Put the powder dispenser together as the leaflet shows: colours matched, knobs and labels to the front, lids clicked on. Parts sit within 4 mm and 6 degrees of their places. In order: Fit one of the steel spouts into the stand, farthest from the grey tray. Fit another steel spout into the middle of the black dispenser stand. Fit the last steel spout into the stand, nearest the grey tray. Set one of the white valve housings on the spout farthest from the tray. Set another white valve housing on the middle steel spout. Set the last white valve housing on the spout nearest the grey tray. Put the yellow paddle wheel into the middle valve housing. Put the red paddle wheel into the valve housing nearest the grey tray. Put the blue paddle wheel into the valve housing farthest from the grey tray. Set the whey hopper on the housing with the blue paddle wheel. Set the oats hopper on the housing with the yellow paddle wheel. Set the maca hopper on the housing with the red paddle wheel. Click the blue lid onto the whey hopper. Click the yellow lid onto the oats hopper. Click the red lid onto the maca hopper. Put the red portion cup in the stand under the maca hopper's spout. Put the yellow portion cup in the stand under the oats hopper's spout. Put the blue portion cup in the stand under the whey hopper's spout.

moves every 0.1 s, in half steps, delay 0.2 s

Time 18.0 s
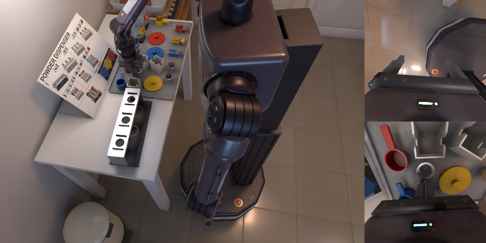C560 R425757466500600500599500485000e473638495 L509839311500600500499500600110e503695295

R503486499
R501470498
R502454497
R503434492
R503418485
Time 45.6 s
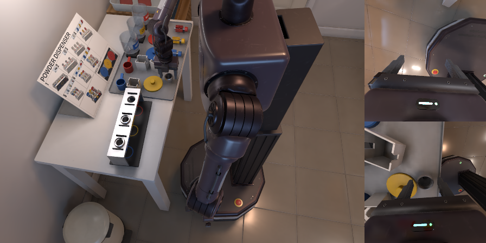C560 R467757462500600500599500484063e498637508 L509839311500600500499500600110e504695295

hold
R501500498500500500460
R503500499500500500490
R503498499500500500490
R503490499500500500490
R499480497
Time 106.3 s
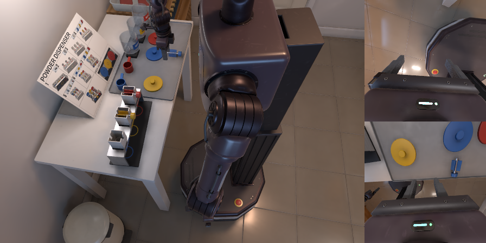C560 R469735480500600499518501598045e528629511 L509839311500600500499500600110e504695296

R542544577503502499500e528496495
R534538564e518496498
R526530550
R519520532502502501500
R512512518
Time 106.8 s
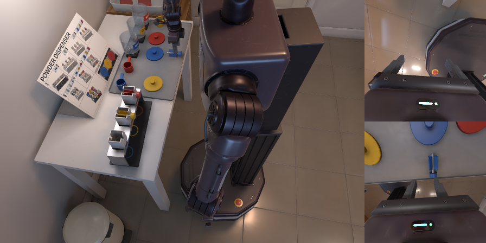C560 R480748501501600499519500598045e535629510 L509839311500600500499500600110e504695296

R507504507
hold
hold
hold
hold
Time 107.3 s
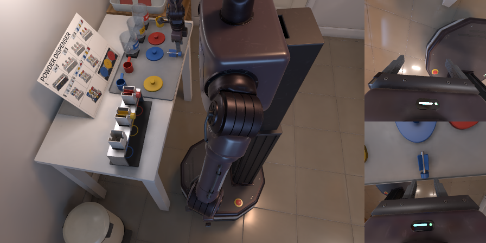C560 R482750505500600500520500598045e535628510 L509839311500600500499500600110e504695296

hold
R499498497
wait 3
R501504498e488496504
R501512498e481496504
R503524499e471498507
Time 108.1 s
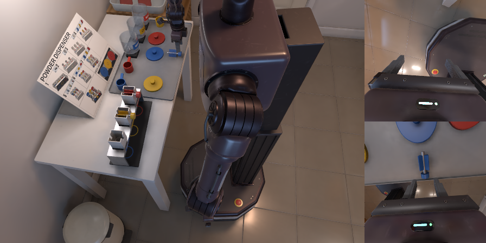C560 R481751505500600500520500598045e534628510 L509839311500600500499500600110e504695296

R501534498e461500507
R502538497e459504506
R502536497e462506506
R503526499e472506502
R501514498e482502502
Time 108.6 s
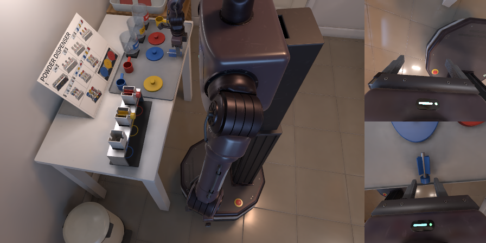C560 R481760505501600500520500598045e524629511 L509839311500600500499500600110e504695296

Re492500502
R502500497
hold
R501498498499500502460
R501498498499500502460
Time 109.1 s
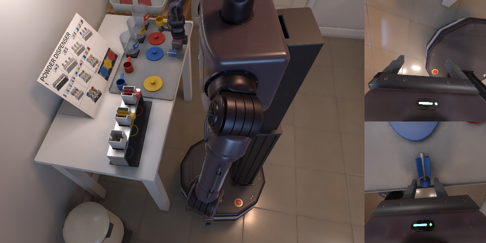C560 R482762505500600500520500598045e521629511 L509839311500600500499500600110e504695296

R503498499500500500460
hold
hold
R501498498502500501465
hold
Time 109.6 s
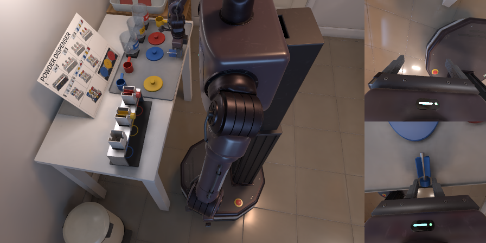C560 R482762505500600499520500598028e522629511 L509839311500600500499500600110e504695296

hold
R501496498
R501490498
R501480496
R497464486
R492452473500498500500
